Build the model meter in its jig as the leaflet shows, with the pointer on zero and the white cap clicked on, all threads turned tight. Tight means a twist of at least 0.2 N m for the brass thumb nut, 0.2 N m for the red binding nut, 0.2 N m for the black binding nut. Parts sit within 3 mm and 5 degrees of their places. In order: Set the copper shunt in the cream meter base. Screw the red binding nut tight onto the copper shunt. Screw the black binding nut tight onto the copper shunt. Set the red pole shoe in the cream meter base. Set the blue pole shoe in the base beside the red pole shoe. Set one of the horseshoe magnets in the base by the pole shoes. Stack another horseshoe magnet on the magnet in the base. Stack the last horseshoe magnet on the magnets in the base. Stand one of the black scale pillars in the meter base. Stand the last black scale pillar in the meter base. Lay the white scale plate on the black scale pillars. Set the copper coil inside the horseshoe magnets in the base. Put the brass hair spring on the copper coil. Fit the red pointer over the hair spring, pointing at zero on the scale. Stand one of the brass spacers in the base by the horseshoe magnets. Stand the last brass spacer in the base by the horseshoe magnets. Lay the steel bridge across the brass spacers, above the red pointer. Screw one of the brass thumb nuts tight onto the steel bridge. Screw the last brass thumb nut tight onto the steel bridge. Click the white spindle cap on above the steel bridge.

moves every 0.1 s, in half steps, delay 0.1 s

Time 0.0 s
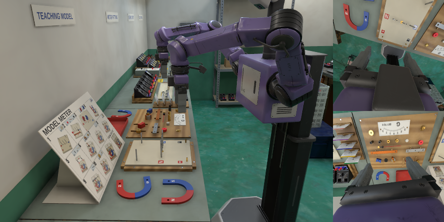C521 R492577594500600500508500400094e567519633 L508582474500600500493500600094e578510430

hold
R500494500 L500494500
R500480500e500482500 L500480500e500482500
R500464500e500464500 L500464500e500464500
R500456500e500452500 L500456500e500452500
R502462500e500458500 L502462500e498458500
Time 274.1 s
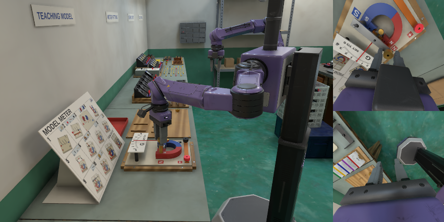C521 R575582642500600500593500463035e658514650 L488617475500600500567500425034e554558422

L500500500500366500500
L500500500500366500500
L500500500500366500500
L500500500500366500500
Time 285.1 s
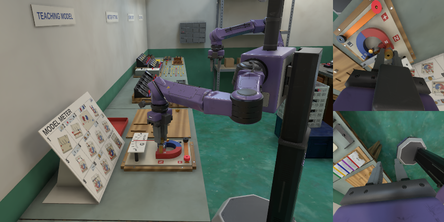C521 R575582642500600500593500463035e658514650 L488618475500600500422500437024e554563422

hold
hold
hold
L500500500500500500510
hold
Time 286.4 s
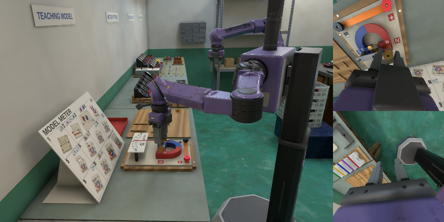C521 R575582642500600500593500463035e658514650 L489618475500600500464500407034e554561422

L500500500500370500500
L500500500500370500500
L500498500500370500500
L500500500500370500500
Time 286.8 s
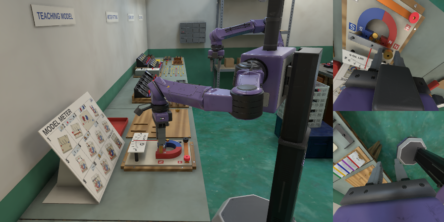C521 R575582642500600500593500463035e658514650 L489618475500600500538500408034e554559422

L500500500500370500500
L500500500500370500500
L500500500500370500500
L500500502500368500500
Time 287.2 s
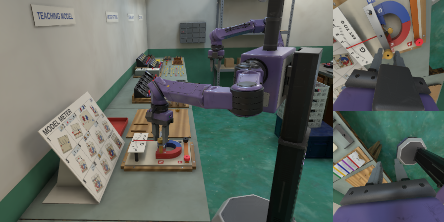C521 R575582642500600500593500463035e658514650 L488618475500600500591500460034e554556422

L500500500500368500500
L500500500500370500500
L500498500500370500500
L500500500500370500500
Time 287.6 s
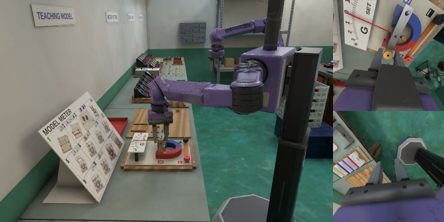C521 R575582642500600500593500463035e658514650 L488618475500600500594500534034e553554422

L500500500500370500500
L500500500500370500500
L500500500500370500500
L500500500500370500500e496480503
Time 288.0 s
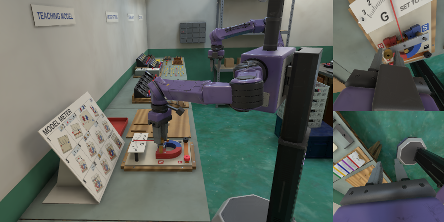C521 R575582642500600500593500463035e658514650 L488618475500600500545500590034e553552422

L500500500502392500500
L500500500502432500500
hold
hold
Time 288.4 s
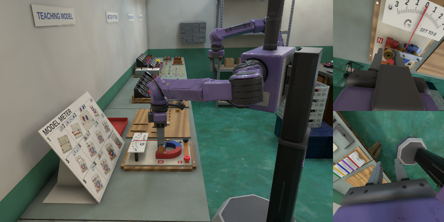C521 R575582642500600500593500463035e657514650 L488618475500600500489500599034e553549423

L502500500500500500466
hold
hold
hold
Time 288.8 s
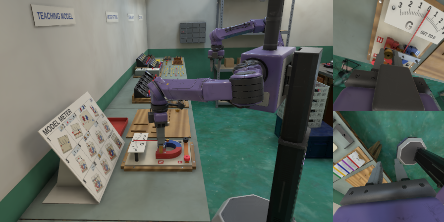C521 R575582642500600500593500463035e657514650 L488618475500600500488500599026e553549423

L500500500500522500500
L500500500500564500500
L500500500500602500500
L500500500500622500500
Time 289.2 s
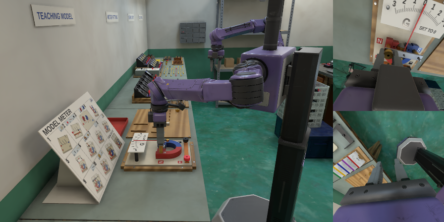C521 R575582642500600500593500463035e657514650 L488618475500600500516500599026e553550422

L500500500500628500500
L500500500500630500500
L500500500500630500500
L502500500500630500500
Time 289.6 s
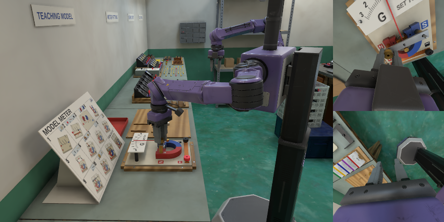C521 R575582642500600500593500463035e657514650 L488618475500600500579500561026e553553422

L502500500500630502500
L502500500500630502500
L502500500500630500500
L502500500500632500500
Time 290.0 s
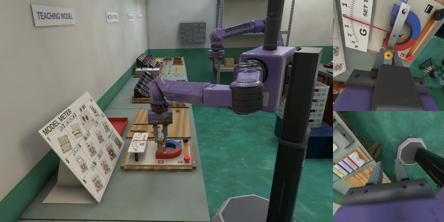C521 R575582642500600500593500463035e657514650 L488618475500600500599500490026e553555422

L500500500500632500500
L500500500500632500500
L502500500500630500500
L502500500500630500500
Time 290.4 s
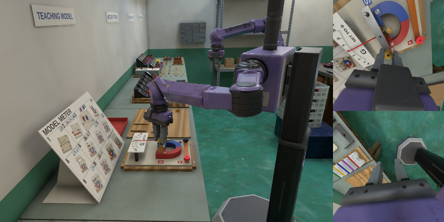C521 R575582642500600500593500463035e657514650 L488618475500600500564500424026e553558422

L502500500500630500500
L502500500500630500500
L502500500500630500500
L502500500500630500500
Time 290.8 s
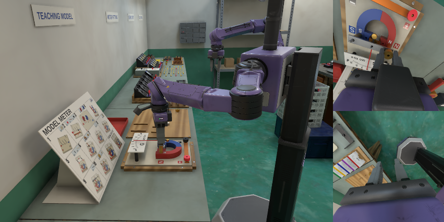C521 R575582642500600500593500463035e657514650 L488618475500600500494500400026e554560422

L502500500500630500500
L502500500502630500500
L502500500500608500500
L502500500500568500500
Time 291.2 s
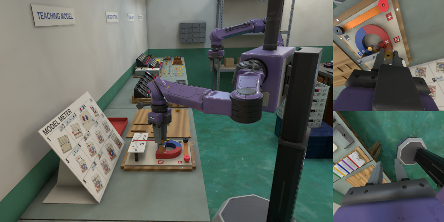C521 R575582642500600500593500463035e657514650 L488618475500600500429500430026e554563422

hold
hold
hold
hold
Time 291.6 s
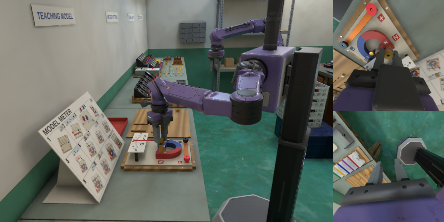C521 R575582642500600500593500463035e657514650 L488618475500600500420500440026e554563422

L502500500500500500510
L502500500500500500509
hold
hold
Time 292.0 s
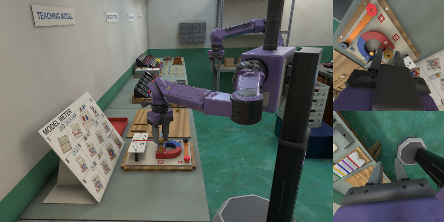C521 R575582642500600500593500463035e657514650 L489618475500600500420500440035e554563422

L498500500500476500500
L498500500500436500500
L500498500500398500500
L500498500500378500500
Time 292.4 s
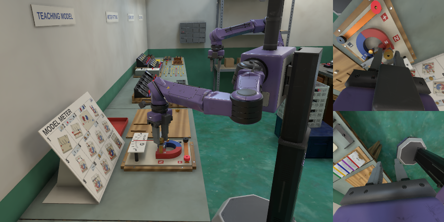C521 R575582642500600500593500463035e657514650 L488618475500600500440500420035e554562422

L500498500500370500500
L500500500500370500500
L500500500500370500500
L500500500500370500500
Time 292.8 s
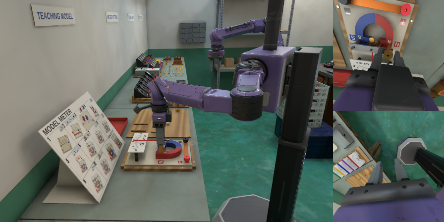C521 R575582642500600500593500463035e657514650 L488618475500600500511500401035e554560422

L500500500500370500500
L500500500500370500500
L500500502500370500500
L500500500500370500500
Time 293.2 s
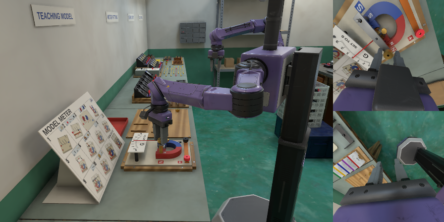C521 R575582642500600500593500463035e657514650 L488618475500600500576500435035e554557422

L500500500500370500500
L500500500500368500500
L500500500500368500500
L500500500500370500500
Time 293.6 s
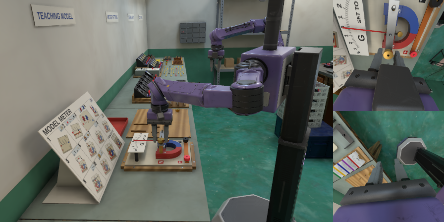C521 R575582642500600500593500463035e657514650 L488618475500600500600500507035e554555422

L502500500500370498500
L500498500500370500500
L500498500500370500500
L500500500500370500500
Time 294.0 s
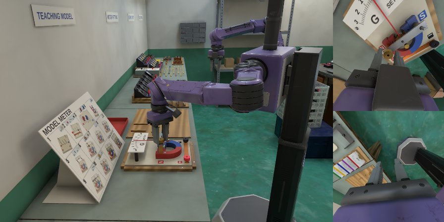C521 R575582642500600500593500463035e657514650 L488618475500600500568500573035e553553422

L500500500500370500500e496482503
L500500500500370500500
L500500500500392500500
L500500500500432500500
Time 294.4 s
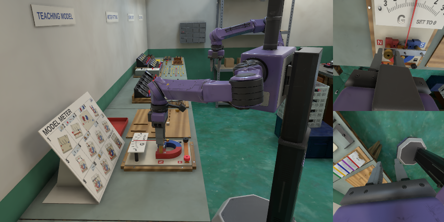C521 R575582642500600500593500463035e657513650 L488618475500600500501500600035e553550422

hold
hold
L500500500500500500466
hold
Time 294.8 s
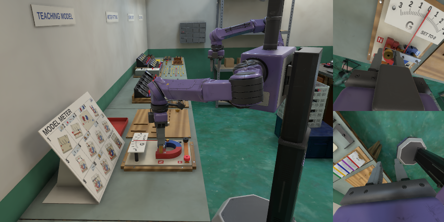C521 R575582642500600500593500463035e657514650 L488618475500600500488500599035e553550423

hold
hold
L500500500500522500500
L500500500500562500500
L500500500500602500500
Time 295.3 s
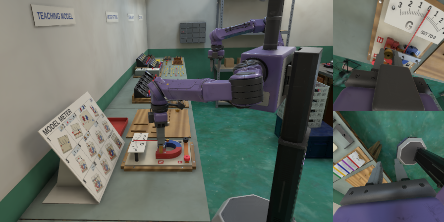C521 R575582642500600500593500463035e657514650 L488618475500600500494500600026e553550423

L500500500500622500500
L500500500500630500500
L500500500500630500500
L500500500500630500500
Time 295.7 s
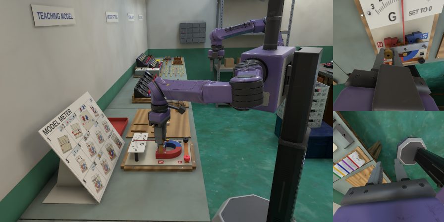C521 R575582642500600500593500463035e657514650 L488618475500600500559500581026e553553422

L500500500500630500500
L500500500500630500500
L502500500500630500500
L502500500500630500500
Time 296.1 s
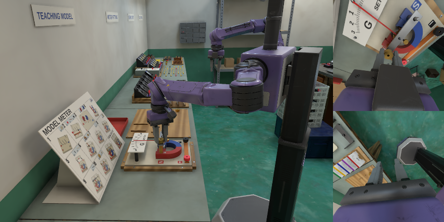C521 R575582642500600500593500463035e657514650 L488618475500600500598500518026e553555422

L502500500500632500500
L502500500500632500500
L502500500500632500500
L502500500500630500500
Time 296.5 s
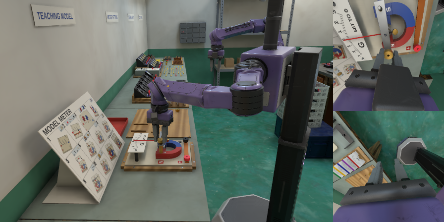C521 R575582642500600500593500463035e657514650 L488618475500600500583500445026e554558422

L502500500500630500500
L502500500500630500500
L502500500500630500500
L502500500500630500500
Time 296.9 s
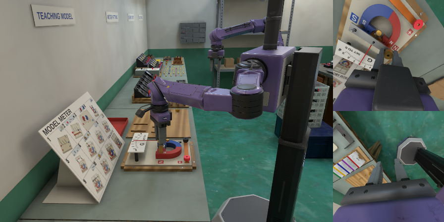C521 R575582642500600500593500463035e657514650 L488618475500600500522500403026e554560422

L502500500500630500500
L502500500500630500500
L502500500500630500500
L502500500500608500500
